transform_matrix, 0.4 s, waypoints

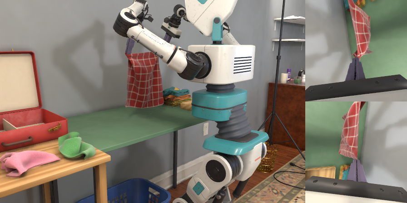R 515 -99 391, 48 5 -88, 88 -7 48, 2. L 528 161 391, 46 -7 -88, -89 3 -46, 2. Base. Camera -621 1139 421, 69 -70 -20, -71 -70 0
right matrix: 0.032 0.877 0.479 0.515 0.996 -0.065 0.054 -0.099 0.079 0.476 -0.876 0.391; gripper: 0.002
left matrix: -0.057 -0.885 0.462 0.528 -0.997 0.027 -0.072 0.161 0.052 -0.464 -0.884 0.391; gripper: 0.002
base: 0.000 0.000 0.000

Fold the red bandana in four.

right matrix: 0.032 0.877 0.480 0.515 0.996 -0.065 0.054 -0.099 0.079 0.477 -0.875 0.391; gripper: 0.000
left matrix: -0.057 -0.885 0.462 0.528 -0.997 0.027 -0.072 0.161 0.052 -0.465 -0.884 0.391; gripper: 0.000
